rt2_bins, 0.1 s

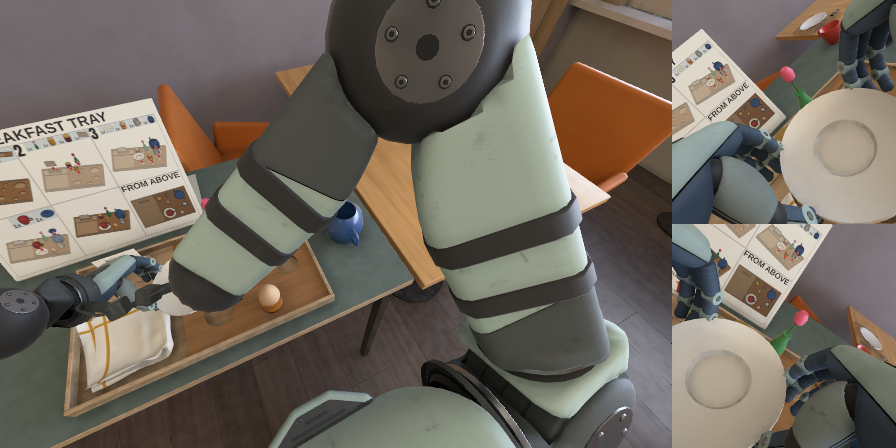R 420 49 153, 5 25 -97, 98 -21 0, 36, tips 7 14 104, 17 64 105, 3 61 105, -11 56 102. L 435 152 149, -5 -26 -96, -98 20 -1, 44, tips 13 -11 104, 18 -68 105, 4 -68 105, -11 -68 102. Base. Head -26 53. Camera 120 -30 604, 54 -27 -80, -44 -90 0

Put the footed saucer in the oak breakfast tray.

0 128 127 113 128 128 128 150 128 128 128 128 128 128 128 128 128 128 128 128 128 127 113 128 128 128 122 128 128 128 128 128 128 128 128 128 128 128 128 128 128 128 128 128
